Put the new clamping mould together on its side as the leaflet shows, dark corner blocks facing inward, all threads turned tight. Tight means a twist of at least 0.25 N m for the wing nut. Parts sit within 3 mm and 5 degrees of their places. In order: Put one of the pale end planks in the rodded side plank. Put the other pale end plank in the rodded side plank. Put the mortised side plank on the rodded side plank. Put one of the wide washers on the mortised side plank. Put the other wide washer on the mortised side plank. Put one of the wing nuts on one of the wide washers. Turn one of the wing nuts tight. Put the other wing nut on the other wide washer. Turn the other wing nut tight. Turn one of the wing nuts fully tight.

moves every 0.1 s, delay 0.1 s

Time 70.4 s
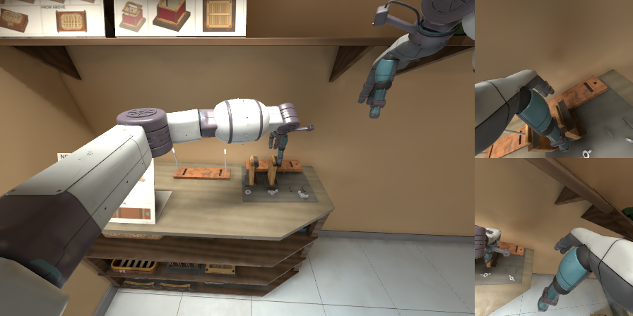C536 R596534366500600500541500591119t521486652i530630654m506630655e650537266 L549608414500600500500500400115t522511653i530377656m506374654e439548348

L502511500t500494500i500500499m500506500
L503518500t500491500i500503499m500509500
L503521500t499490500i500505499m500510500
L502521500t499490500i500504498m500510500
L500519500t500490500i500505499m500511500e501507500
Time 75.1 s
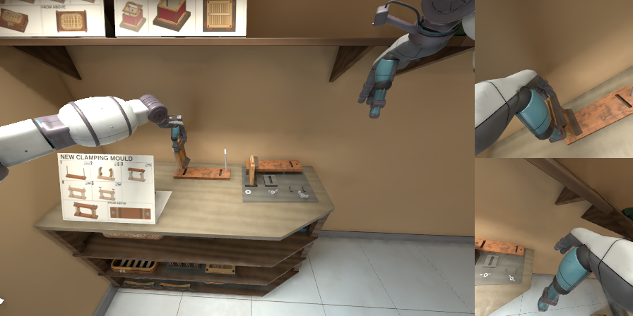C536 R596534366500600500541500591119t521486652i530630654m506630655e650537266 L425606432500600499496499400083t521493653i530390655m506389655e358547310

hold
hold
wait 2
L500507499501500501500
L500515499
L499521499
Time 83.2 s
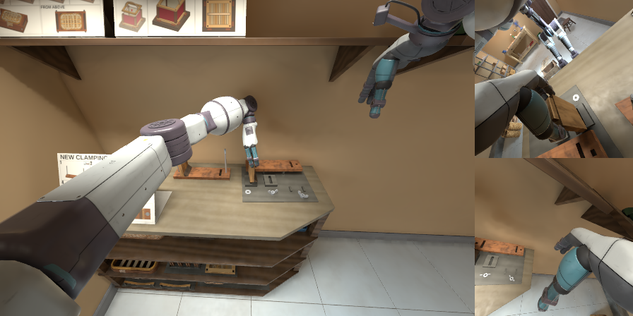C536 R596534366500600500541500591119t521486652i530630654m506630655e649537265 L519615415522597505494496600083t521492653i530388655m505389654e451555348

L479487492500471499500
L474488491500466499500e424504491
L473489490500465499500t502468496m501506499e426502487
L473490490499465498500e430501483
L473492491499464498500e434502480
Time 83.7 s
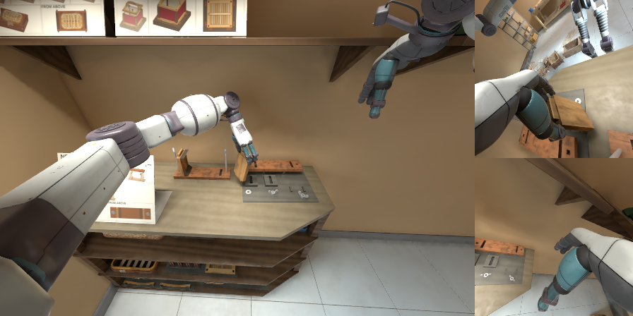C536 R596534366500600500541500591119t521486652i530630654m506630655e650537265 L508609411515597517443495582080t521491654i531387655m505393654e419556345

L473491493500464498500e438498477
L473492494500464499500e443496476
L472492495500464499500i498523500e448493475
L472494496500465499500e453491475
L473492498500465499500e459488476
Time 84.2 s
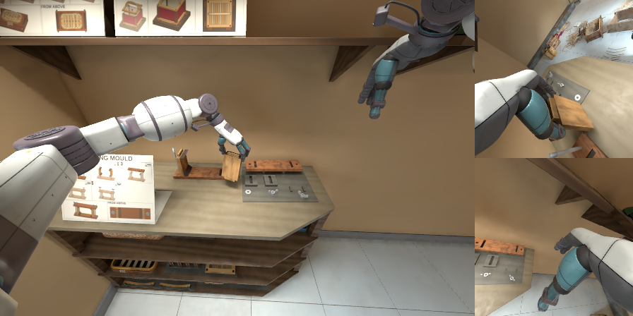C536 R596534366500600500541500591119t521486652i530630654m506630655e650537265 L494606408502597522405495531080t521490653i531386655m505392654e389555333

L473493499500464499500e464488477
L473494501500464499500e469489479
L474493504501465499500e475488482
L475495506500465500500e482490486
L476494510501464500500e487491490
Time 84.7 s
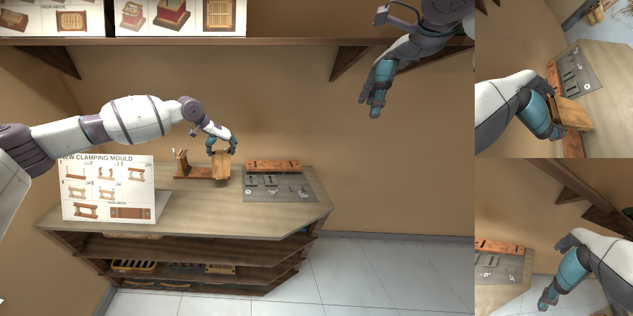C536 R596534366500600500541500591119t521486652i530630654m506630655e650537266 L479603408489597520405496468080t521490653i531386655m505392654e372549323

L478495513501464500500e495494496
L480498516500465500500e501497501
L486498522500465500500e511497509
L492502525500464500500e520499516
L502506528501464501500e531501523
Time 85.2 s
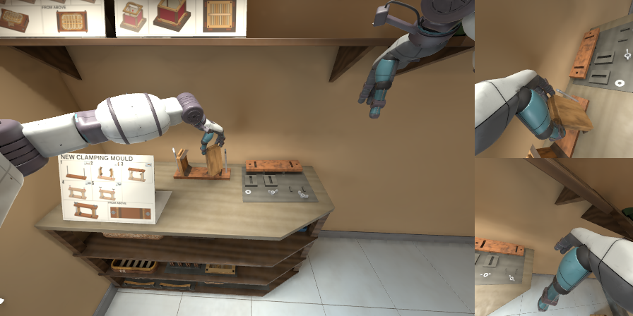C536 R596534366500600500541500591119t521486652i530630654m506630655e650537266 L469602416480598509443496418080t521490653i531386655m505392654e370546322

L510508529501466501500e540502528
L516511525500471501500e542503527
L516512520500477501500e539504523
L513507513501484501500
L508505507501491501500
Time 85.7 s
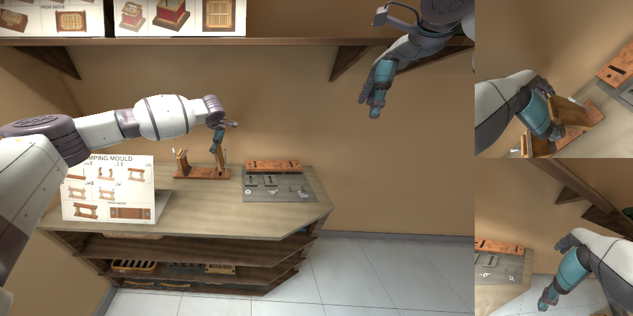C536 R596535366500600500541500591119t521486652i530630654m506630655e649537265 L474607428478598498491496400080t521490653i531386655m505392654e387547333

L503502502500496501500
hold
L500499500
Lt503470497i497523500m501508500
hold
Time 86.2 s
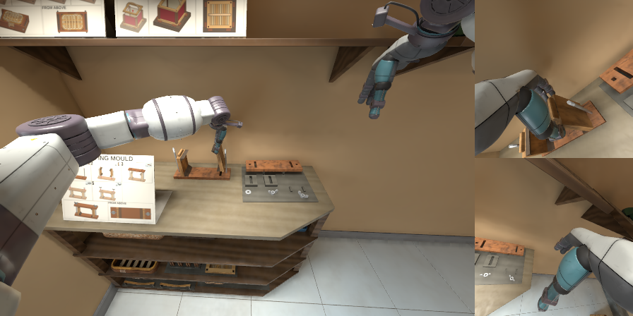C536 R596535366500600500541500591119t521486652i530630654m506630655e650537266 L475608430477597497497496400080t521490653i531386655m505392654e393548336

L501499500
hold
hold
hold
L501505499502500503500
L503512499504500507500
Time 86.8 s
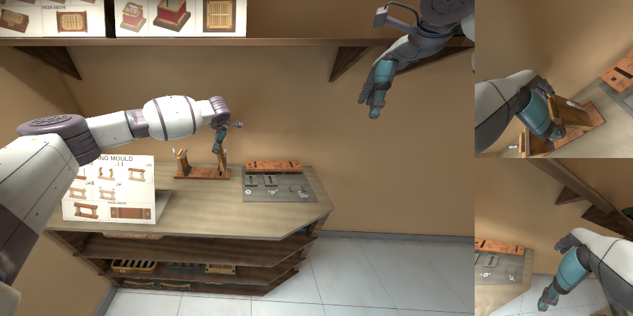C536 R596535366500600500541500591119t521486652i530630654m506630655e650537266 L475608430477597497497496400080t522490654i530386655m505393654e393548336

L504517498504501508500
L503517499503501508500
L501515499502500505500
L500512500501500502500t500469496i498523499m502507499
L500510500
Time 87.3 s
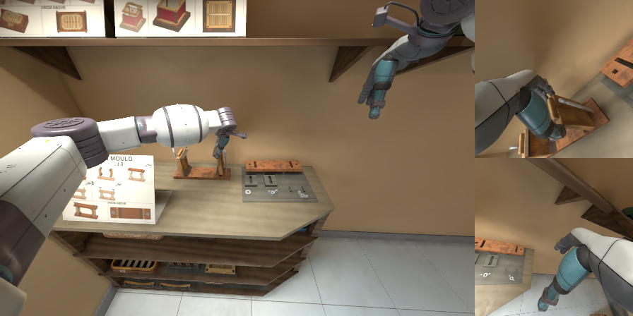C536 R596535366500600500541500591119t521486652i530630654m506630655e650537265 L476615429466594502496501400080t523490654i530386655m505393654e396551338

L500510500e501501501
L500514499
L500517500t503471497i499522500m502507500
L500517500i500520500m501508500
hold
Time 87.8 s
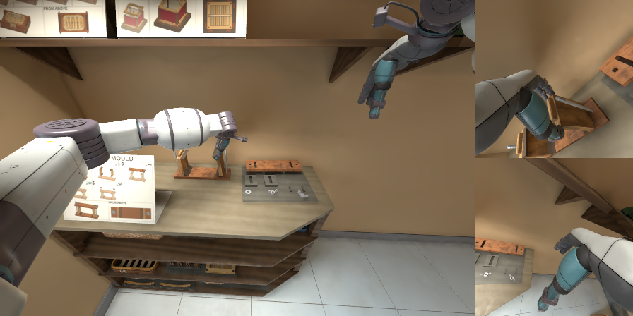C535 R596534366500600500541500591119t521486652i530630654m506630655e650537267 L476617430466594505496504400080t518490653i529386654m505392654e397551339

Lt505472497m501508500
hold
L499515501m502507500
L499510501t505473498i500519500
L499504501
L499498501
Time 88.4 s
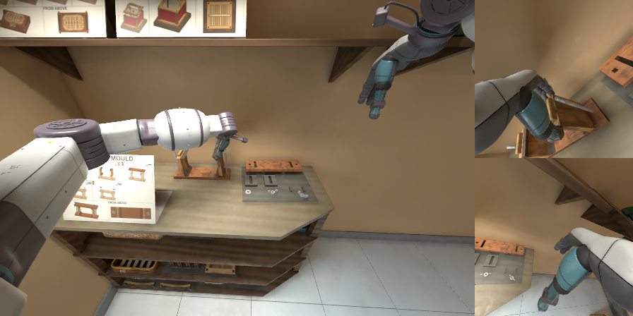C535 R596534366500600500541500591119t521486652i530630654m506630655e650537267 L476617430465594505496504400080t518490653i529387654m504392653e397551339

L499492501
L499488500
L500485499
L500490498
Lt501474498i499518501
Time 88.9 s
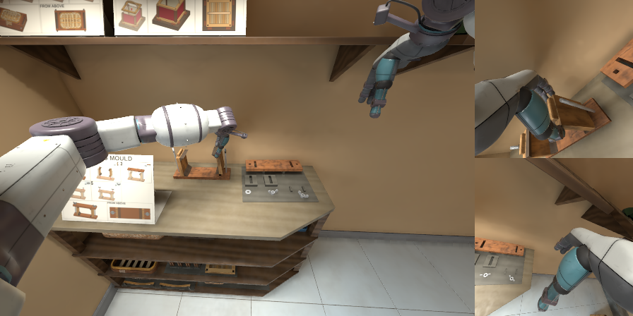C536 R596534366500600500541500591119t521486652i530630654m506630655e650537265 L476613429466594503496502400080t520491653i530387654m506393654e396550337

L500500501
hold
Lt501472497i499521500m500507499
L500499499t501470497i499522500m500508499
hold
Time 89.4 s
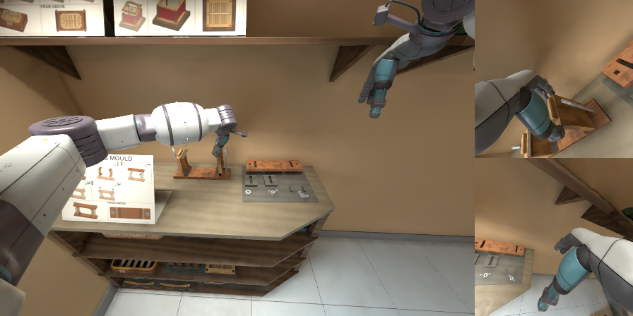C536 R596534366500600500541500591119t521486652i530630654m506630655e650537265 L476612429466594503496501400080t520490653i530386655m505392654e396549337

hold
Lt502470497
hold
hold
hold
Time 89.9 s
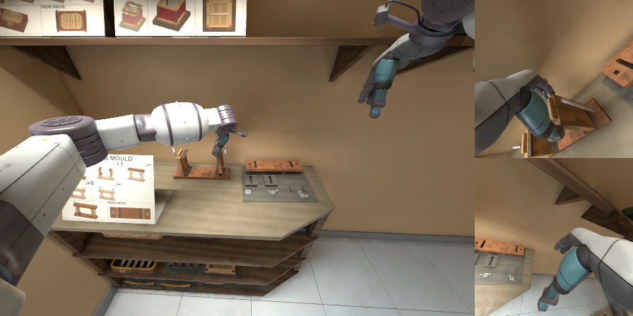C536 R596534366500600500541500591119t521486652i530630654m506630655e650537265 L476612429466594503496501400080t519490653i530386655m505392654e396549337

L502504499503500503500e504498502
L503508498505499506500
L504511498504500505500
L502511500
L500512500500500501500
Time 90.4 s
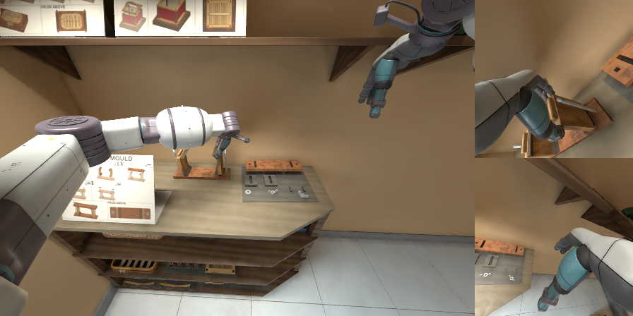C536 R596534366500600500541500591119t521486652i530630654m506630655e650537266 L476615429460592507496506400080t519490653i530386655m505392654e398550338

L499511500
L500511499
L500511500
L500507500
L500503500
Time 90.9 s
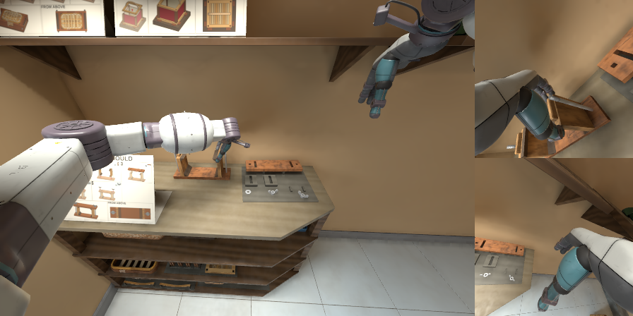C536 R596534366500600500541500591119t521486652i530630654m506630655e650537266 L476621429460591507496506400080t519490653i530386655m505392654e399553339

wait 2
Lt502477498i500517500m501507499
L499501500t501492500i500506500m500502500
Lt500501500i500499500m500499500
L500500500
Lm500499500
L500498500t500501500i500500501m500498500
L500490500t500503500i500498500m500496500e499492500
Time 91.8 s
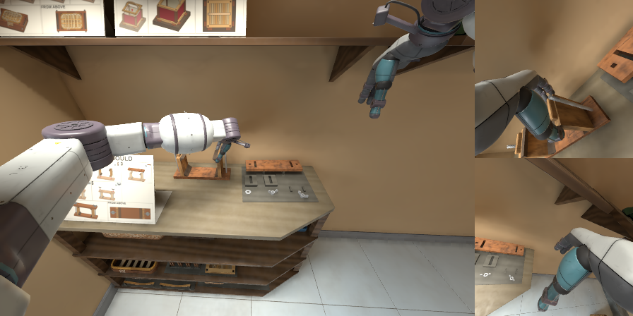C536 R596534366500600500541500591119t521486652i530630654m506630655e650537266 L476621429460591507496506400084t519492653i530384655m505391654e399553339

L500481500t501509500i500493500m500492500
L501475500t502512500i500490500m501491501
L504478499500500499500t502512500i500490499m501490501
L515483499500500497500t502510500m501490501
L528492498500500495500t501509499m500489500e514497506
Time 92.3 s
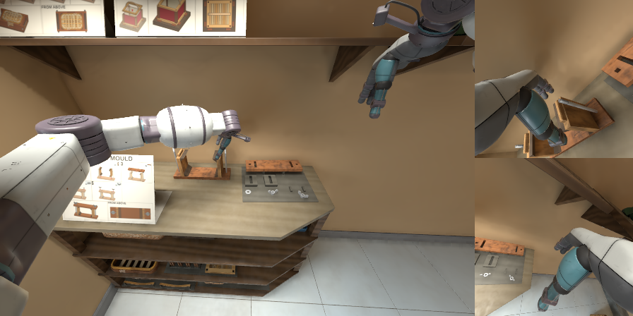C536 R596534366500600500541500591119t521486652i530630654m506630655e650537266 L477612429460592507496506400107t520504653i530373654m506380655e399549339

L542501497500500493500e523502509
L552506497500499492500e531507511
L556512497500498491500e535511511
L557516497500498491500e537513510
L556518498500498492500e538515508
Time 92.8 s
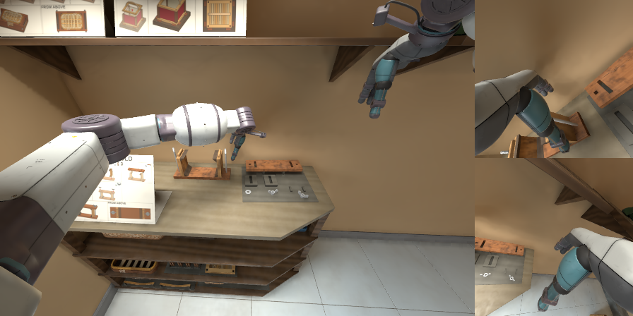C536 R596534366500600500541500591119t521486652i530630654m506630655e650537266 L499612428472596506499506400119t521513652i530370654m506370655e411551343

L556521498500498492500e540517507
L555523499501499491500e540518506
L554526500501499492500e538520503
L552527502501500492500e538520502
L551529503501501492500e537520500
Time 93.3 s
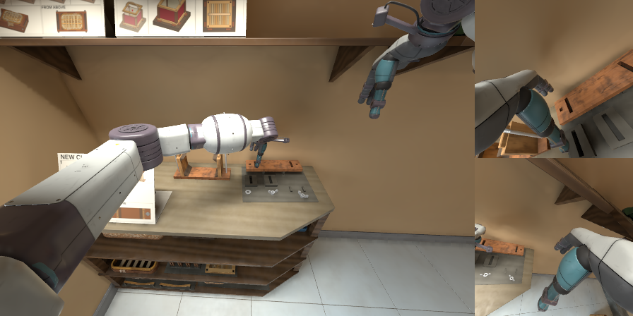C536 R596534366500600500541500591119t521486652i530630654m506630655e650537266 L528623427486599506503506400119t521513652i530370654m506370655e432559347

L545526505501502492500e532518498
L538522506501502493500
L526515506502502495500
L516510503501502496500
L507504502
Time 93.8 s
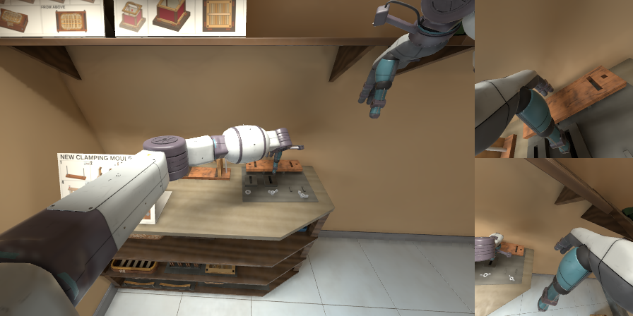C536 R596534366500600500541500591119t521486652i530630654m506630655e650537266 L551636429498600506501506400119t521513652i530370654m506370655e449568346

hold
L500501501
hold
hold
hold
hold
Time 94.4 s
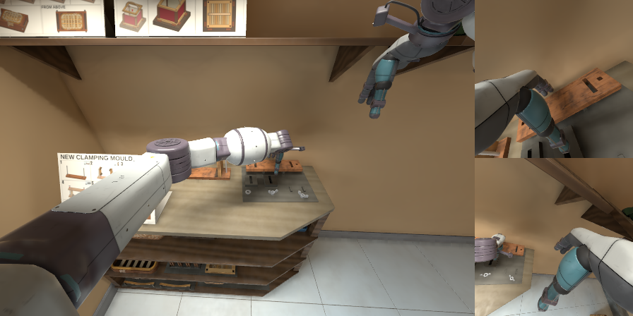C536 R596534366500600500541500591119t521486652i530630654m506630655e650537266 L553637430500600507500507400119t521513652i530370654m506370655e450569346

hold
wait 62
Lm500510500
Lm500516501
Lm499516501
Lm498514501
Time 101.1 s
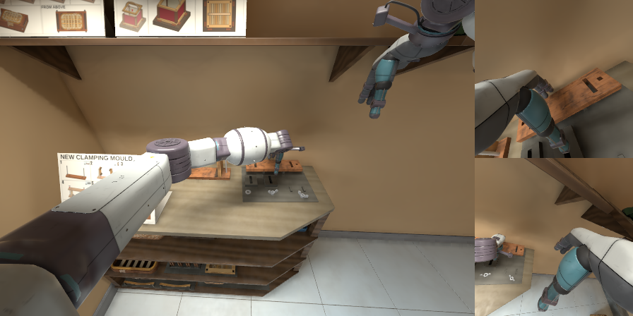C536 R596534366500600500541500591119t521486652i530630654m506630655e650537266 L553637430500600507500507400116t521513652i530370654m506382655e450569346

Lm500516499
Lm501516498
Lm501515497
Lm501515496
Lm501515496
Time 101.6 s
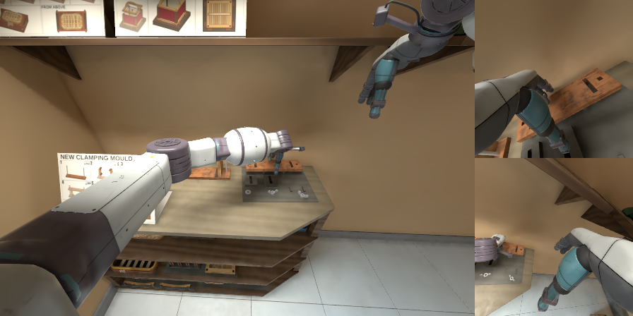C536 R596534366500600500541500591119t521486652i530630654m506630655e650537266 L553637430500600507500507400104t521513652i530370654m506406653e450569346

Lm501514495
Lm500514494
Lm500513493
L500501500m500513493
L500503504m501512492
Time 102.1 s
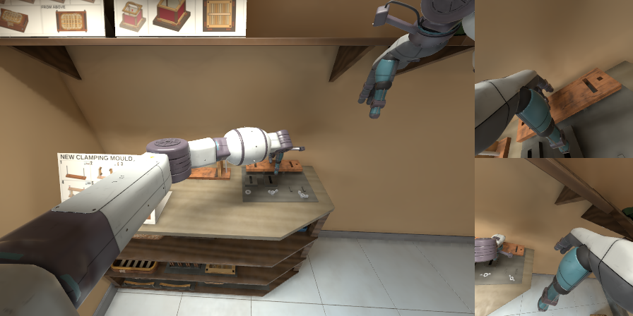C536 R596534366500600500541500591119t521486652i530630654m506630655e650537266 L553637430500600507500507400092t521513652i530370654m506430644e450569346

L500507507501500500500m501512492
L500509508m500511491
L500510507m500510491
L500508505500501500500m499510490
L501508501m501509490
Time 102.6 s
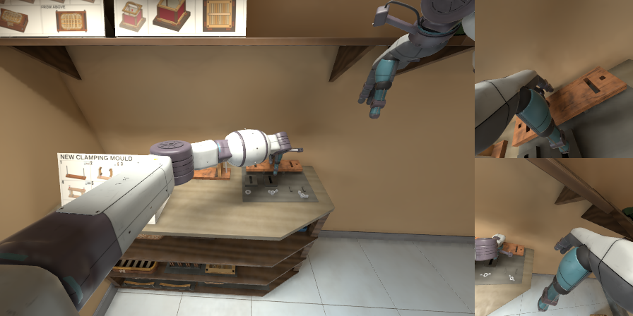C536 R596534366500600500541500591119t521486652i530630654m506630655e650537266 L553641433500600507500507400083t521513652i530370654m507448630e452571345

L500506498m501508489
L499505495m501506491
L499502492m500503492e495498501
L500501490m500501494
L501500489m500500495
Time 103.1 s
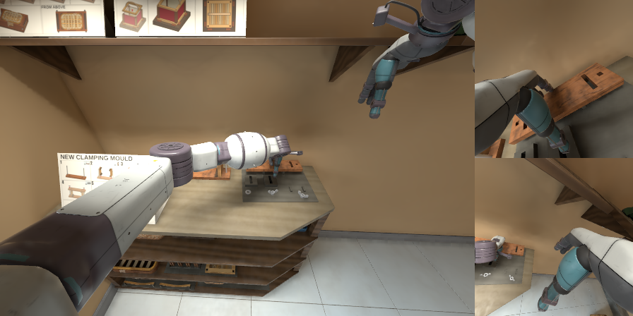C536 R596534366500600500541500591119t521486652i530630654m506630655e650537266 L553643431500600508499508400079t521513652i530369653m508459614e451572345

L500500489m500499495
L500497492
L500493496m500500498
L503486501
L505481505
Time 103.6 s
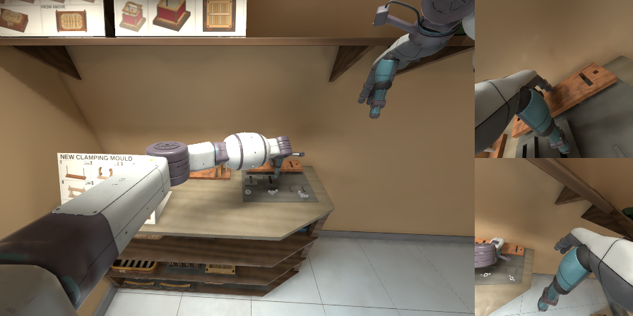C536 R596534366500600500541500591119t521486652i530630654m506630655e650537266 L553641427500600507499507400079t521513652i530370654m508458608e449572345

L507480507
L506485506
L505491503
hold
hold
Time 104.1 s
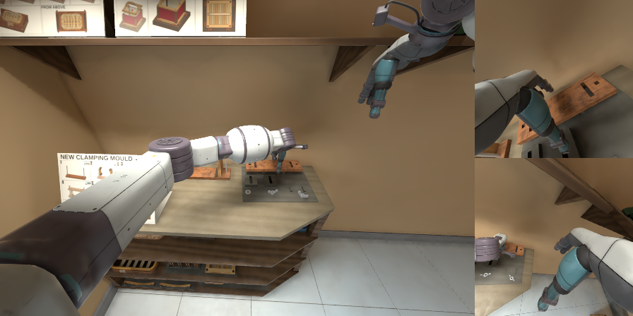C536 R596534366500600500541500591119t521486652i530630654m506630655e650537266 L556634429500600507499507400079t521513652i530370654m508458608e452568346

hold
Lt500491501i500509501m499464537
Lt500495501i500506501m498426547
Lt500501500i500499500m499428535
Lt500507499i500493499m499456510
Lm500480500
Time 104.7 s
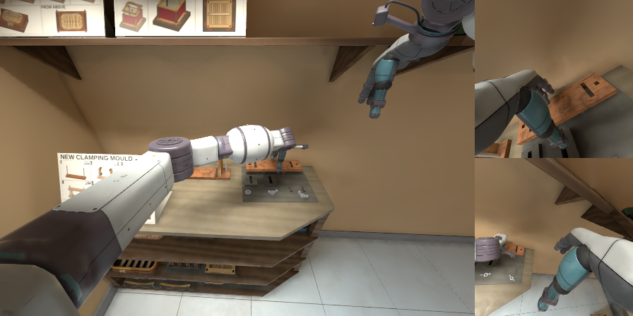C536 R596534366500600500541500591119t521486652i530630654m506630655e650537266 L556633429500600507499507400104t521509653i530375655m506394655e452568346

Lm500487499
Lm500491499
hold
hold
hold
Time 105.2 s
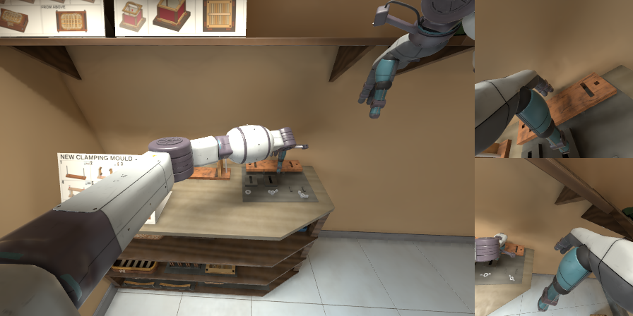C536 R596534366500600500541500591119t521486652i530630654m506630655e650537266 L556633429500600507499507400119t521514652i530370654m506370654e452568346

Li499500500m500501500
Li497500500m500518499
Li494500499m500549485
Li493500499m502565457
Lm503551444
Lm503523458
hold
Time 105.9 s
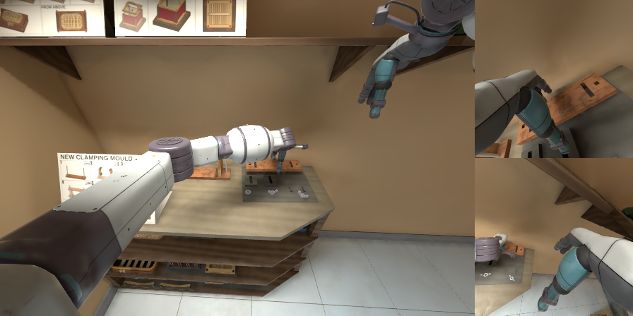C536 R596534366500600500541500591119t521486652i530630654m506630655e650537266 L556633429500600507499507400088t521514652i523371653m508440613e452568346

Lm500501494
hold
hold
hold
L499504505e503498500
L498509510e505500500
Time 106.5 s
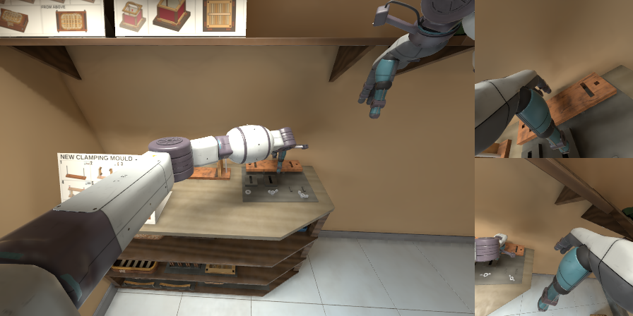C536 R596534366500600500541500591119t521486652i530630654m506630655e650537266 L556634430500600507499507400085t521514652i522371653m509445593e452568346

L498512512
L498514509
L499512506
L499511503
L500512500
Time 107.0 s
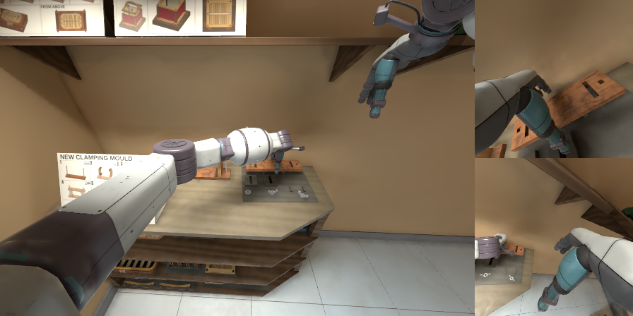C536 R596534366500600500541500591119t521486652i530630654m506630655e650537265 L555640434500600507499507400085t521514652i522371653m509445593e454570345

L500511500
L500510500
L500507500
L500504500
L500502500500499500500i499501501
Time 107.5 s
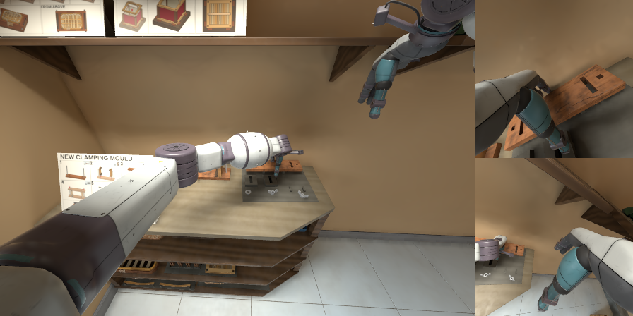C536 R596534366500600500541500591119t521486652i530630654m506630655e650537265 L555644434500600507499507400085t521514652i522370653m509445593e455573345

Li499500500
hold
L500500499
L500501497
L500501495
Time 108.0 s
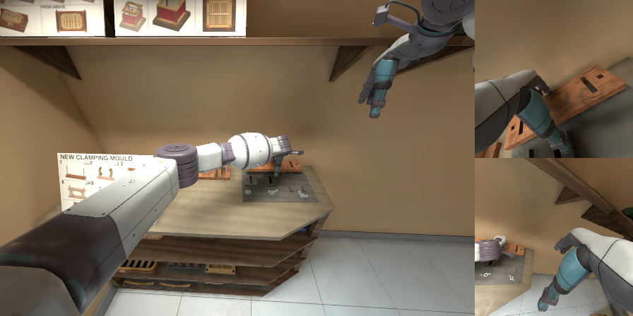C536 R596534366500600500541500591119t521486652i530630654m506630655e650537266 L555645434500600507500507400085t521514652i521371653m509445593e456573345

L500501493i501500500
L500502491
L500502490e495498501
L500501490
L500501490
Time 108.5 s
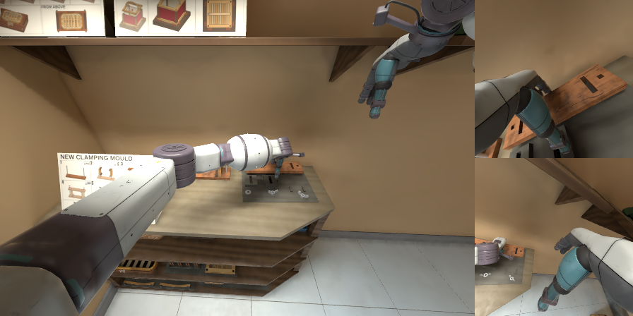C536 R596534366500600500541500591119t521486652i530630654m506630655e650537266 L555645430500600508500508400085t521514652i522371653m509445593e454573345

L500501491
L500501493
L500501495i499500500
L500501497
L500500499
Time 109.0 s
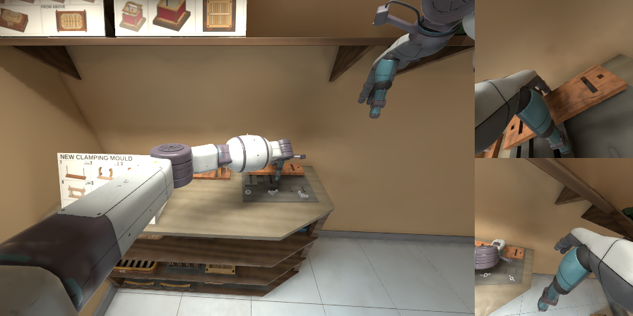C536 R596534366500600500541500591119t521486652i530630654m506630655e650537266 L555645427500600508500508400085t521514652i522370653m509445593e451573345

L500495500
L501488501
L501481504
L502477506
L502478506e503487502
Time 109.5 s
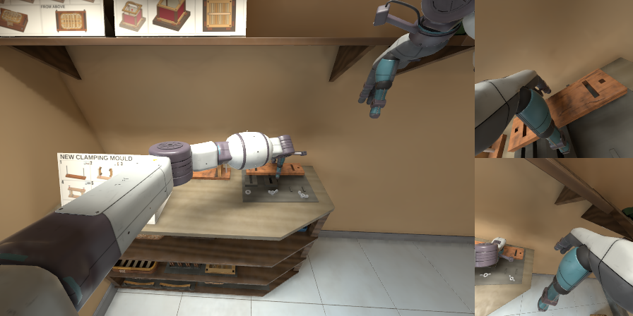C536 R596534366500600500541500591119t521486652i530630654m506630655e650537266 L555640427500600507500507400085t521514652i521371653m509445593e451571345

L502483505e503488502
L501490504
hold
L500500501
hold
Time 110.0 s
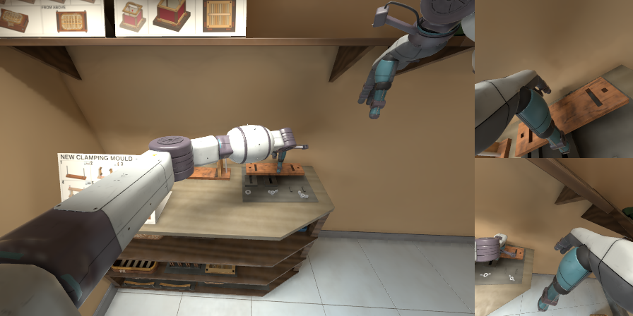C536 R596534366500600500541500591119t521486652i530630654m506630655e650537266 L556634429500600507500507400085t521514652i521371653m509445593e452567346

hold
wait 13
Li502500500m500500507
Li505499500m499495529
Li507499500m497466553
Li506497499m496437549
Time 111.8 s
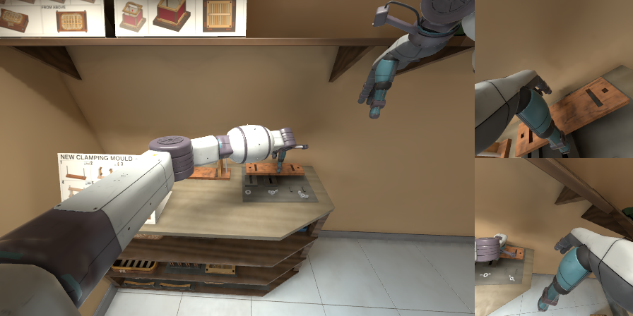C536 R596534366500600500541500591119t521486652i530630654m506630655e650537266 L556634430500600507500507400083t521514652i524374654m509446605e452567346

Lm497441529
Lm502466507
Lm501482500
Lm501488499
hold
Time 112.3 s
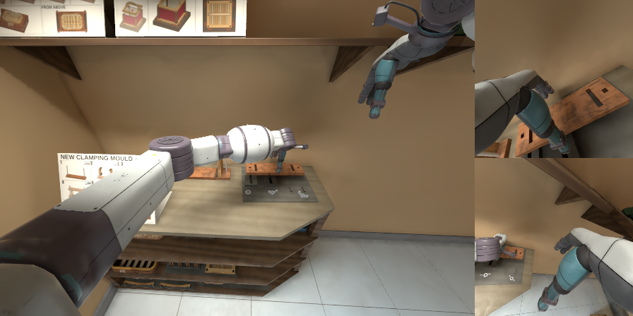C536 R596534366500600500541500591119t521486652i530630654m506630655e650537266 L556634430500600507500507400117t521514652i529376655m506378655e452567346

hold
hold
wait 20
L500505501499500500500t500493501i501498499m500502500
L500510502498501500500t500489501i501502499m500506500
L500517502497501500500t500487501i500504499m500509500
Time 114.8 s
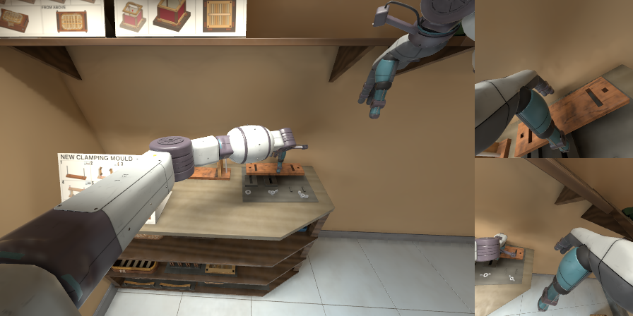C536 R596534366500600500541500591119t521486652i530630654m506630655e650537266 L556635430500600506500506400115t521510652i530377656m505371654e453568346

L500519503t500489500i500507499m500510500
L500520501499500500500t500489500i500508499m500511500
L500517499t500493500i500510500m500511500
L500511499t500493500i500510500m500511500
L500506499t500496500i500502500m501500500
